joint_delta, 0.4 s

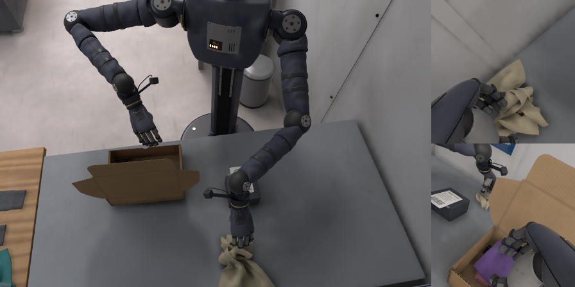R joints 63 74 -80 127 64 -34 33, 451 -180 191, 2 30 -96, 85 50 18, 36, tips 15 22 124, 21 72 125, 4 72 125, -13 73 122, -28 75 109. L joints 58 18 -59 62 21 -67 58, 724 172 92, 5 2 -100, -95 -30 -5, 46, tips 15 -16 124, 21 -78 125, 4 -78 125, -12 -78 121, -28 -80 109. Torso joints 799. Base. Camera 1000 132 1196, -49 -8 -87, -20 98 3

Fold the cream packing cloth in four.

R500500500500500500500501t500500500i500500500m500500500r500500500l500500500 L503460494445483523507499t500500500i500500500m500500500r500500500l500500500 B500500500
